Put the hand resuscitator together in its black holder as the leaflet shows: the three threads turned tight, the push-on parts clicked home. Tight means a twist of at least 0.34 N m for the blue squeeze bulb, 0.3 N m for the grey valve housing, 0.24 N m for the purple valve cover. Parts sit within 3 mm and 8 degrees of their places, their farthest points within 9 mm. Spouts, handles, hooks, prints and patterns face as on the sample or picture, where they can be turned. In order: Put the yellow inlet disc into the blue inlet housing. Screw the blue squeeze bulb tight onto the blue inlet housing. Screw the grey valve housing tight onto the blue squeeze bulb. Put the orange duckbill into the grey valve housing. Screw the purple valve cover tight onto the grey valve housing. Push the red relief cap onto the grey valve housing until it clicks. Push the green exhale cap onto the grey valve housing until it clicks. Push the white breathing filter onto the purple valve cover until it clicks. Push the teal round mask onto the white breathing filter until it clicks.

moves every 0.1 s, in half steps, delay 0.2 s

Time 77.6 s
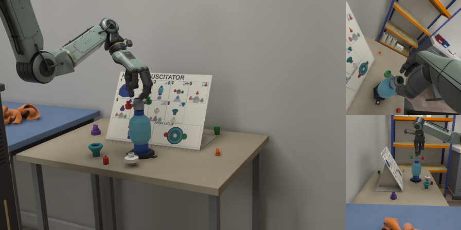C515 R465581644499600500585501448042t519525648i531586650m509587650r487549579e389547590

R499498497501424498500
R499500497501428498500
R500500500503432499500
R500500500502436501500
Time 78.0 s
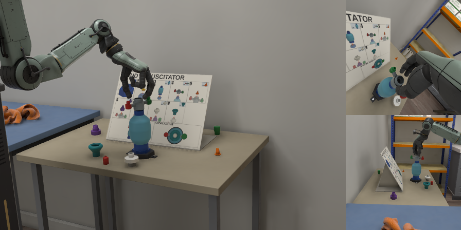C515 R465581644500600499600500497042t519525648i531586650m509587650r487549579e381549577

R501500498500438500500
R501500498501440498500
R500500500503440499500
R500500500502440501500
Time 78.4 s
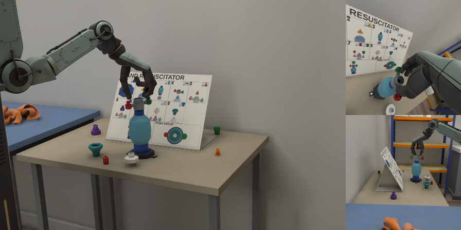C515 R465581644500600499589501545042t519525648i531586650m509587650r487549579e378549573

R501500498500440500500
R501502498500438500500
R502502501500438500500
R502500501500436500500t500498500i500502500m500502500
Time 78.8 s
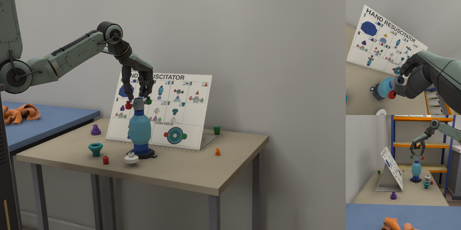C515 R465581644501600500554500584042t519525648i531586650m509587650r487549579e381549575

R501500498499430502500t500497500i500504500m500504500
R501500498499424502500
R503500499499418502500
R503500499499414502500
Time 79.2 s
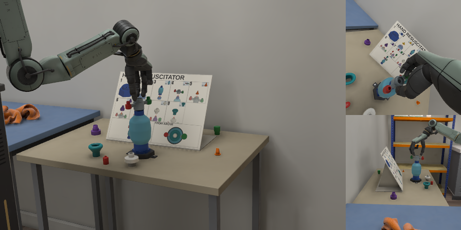C515 R465581644501600500504500600048t519523648i531590650m509590650r487549579e393548580

R502500501499418502500
R500500500499434502500
R500506500499450502500
R498518499497464501500
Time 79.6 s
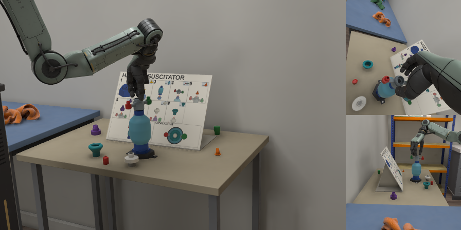C515 R466581644501600501447500585049t519523648i531590650m509591650r487549579e409543587

R498528499497476501500t500503500i499498500m500497500
R500534500t500507500i499494500m500493500
R500526500t500510500i500491500m500490500
R500512500t500511500i500489500m500489500
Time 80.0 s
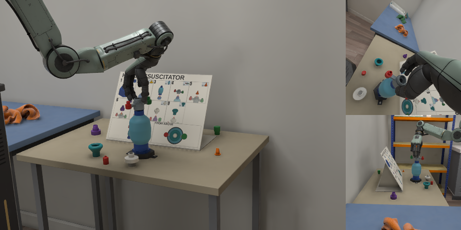C515 R466587644500600500432500573043t519525648i530588650m509588650r487549579e413541589

Rt500501500i500501500m500499499
Rt501510497i499499499m499496497r500500498
Rt502520494i499495498m499492496r500500496
Rt502522494i499491498m499489496
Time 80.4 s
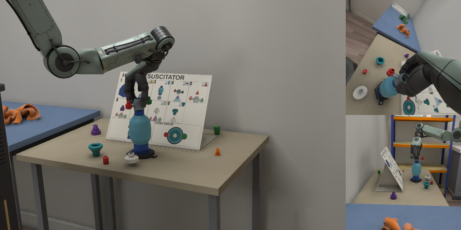C515 R466588644500600500432500573035t519529649i531583650m509584650r487549579e413541589

R500500500500502500500t501516496m500489497r500500497
R498498499500518500500t501514497i499493499r500500497
R497500501500538500500r500500497
R498500499500560500500r500501497
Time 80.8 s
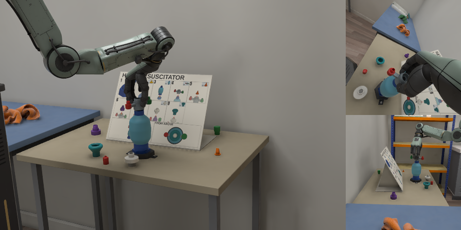C515 R466589644500600500436500577032t519532648i530582649m508584649r487549574e412542588

R498500499501576498500t502517496r500501497
R498500499501582498500t502519495i499492498m499489497r500501497
R497500501501584498500t502522494i499491498m499488496r500501497
R499500502501580498500t502523494m499487496
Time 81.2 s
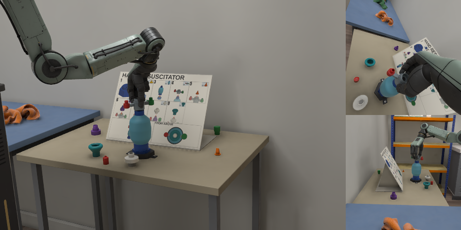C515 R465589644500600500476500597032t519531648i530582650m508583650r487550571e398547582

R500500500500572500500t502524493i499489497m500486496r500501498
R500500500500568500500r500501499
R499500502499564497500
R498500499499560497500
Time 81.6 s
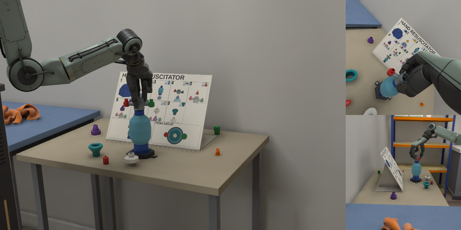C515 R465589644499600500534501594031t519532648i531581649m508583650r487551568e383549576

R498500499499558497500
R499500502500558500500
R499502502500558500500
R500502500500556500500
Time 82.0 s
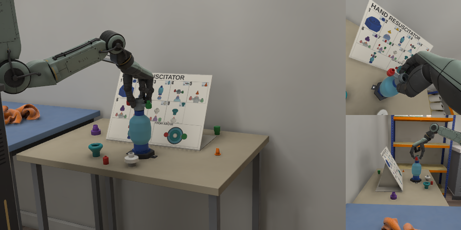C515 R465589644500600500573500568031t519532648i531581649m508583650r487551568e377549572

R500500500500556500500
R499500502500558500500
R499502502500558500500
R502502501499560502500
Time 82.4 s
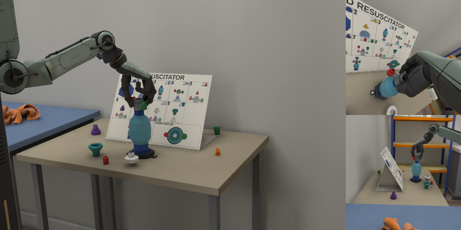C515 R465589644500600500595500531031t519532648i531581649m508583650r487551568e377549573

R500500500499564502500
R499502502499570502500
R501502503499574502500
R501502503499580502500
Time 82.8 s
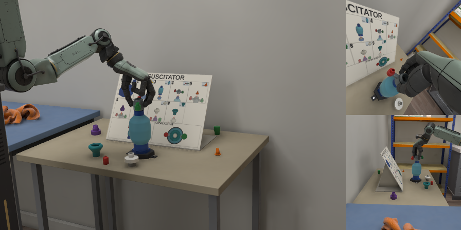C515 R465589644500600500597500476031t519532648i531581649m508583650r487551568e383549580

R502502501499578502500t502515496i499494498m500491497
R500502500499564502500t500502500i500499500m500498500
R500500500499544502500t500499500i500501500m500501500
R500500500499520502500
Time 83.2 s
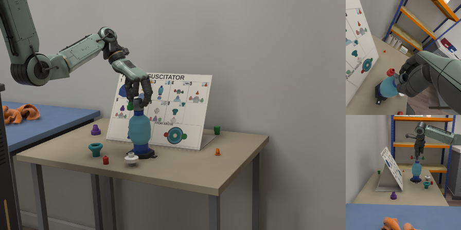C515 R465589644500600501573500432032t519531648i531581649m509583650r487551568e392546594

Rt500500499i500501500m500501500
Ri500501500m500501500
Rt500497500i500504500m500504500
Ri500504500
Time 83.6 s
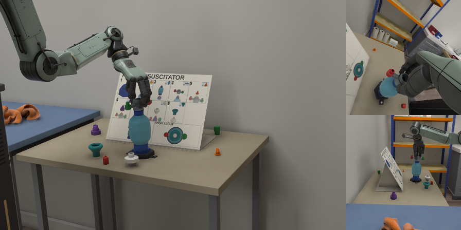C515 R465589644500600500563500422036t519529648i531583650m509585650r487551568e394545596

Rm500502500
Rt501498500r500499504
R500494500t501499500i500499500m500499499r500499506
R500482500i499499500r500499506
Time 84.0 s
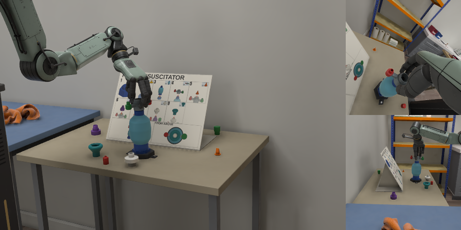C515 R465589644500600500563500423042t519526648i531587650m509588650r487551568e394545596

R500470500500496500500m500499500r500499506
R500466500500486500500r500499506
R500474500500474500500i500501500r500499505
R498488499500460500500
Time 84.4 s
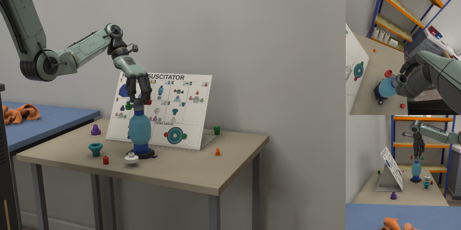C515 R465584644500600500565500424042t519526648i530586650m508587650r487549576e394545596

R498496499500446500500
R499500497500430500500
R499500497501422498500
R498500499501422498500
